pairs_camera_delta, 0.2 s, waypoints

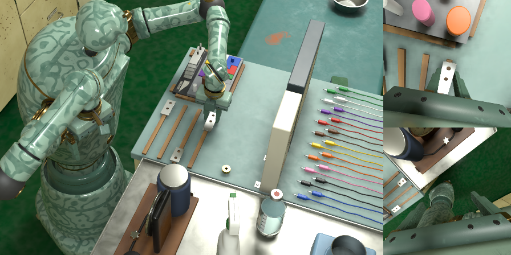R -258 40 1405, -3 65 76, -68 54 -49, 110. L 69 -35 1808, -3 65 76, 94 27 -20, 29. Base. Camera 1359, 2 -66 -75

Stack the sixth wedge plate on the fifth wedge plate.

R: position x=+0 y=+0 z=+0 rotation rx=-0.1 ry=-0.1 rz=-0.2 | L: position x=+1 y=-7 z=-7 rotation rx=-0.6 ry=+0.8 rz=+0.3 grip=-29 | base forward=+0 left=+0 turn_left=+0.0
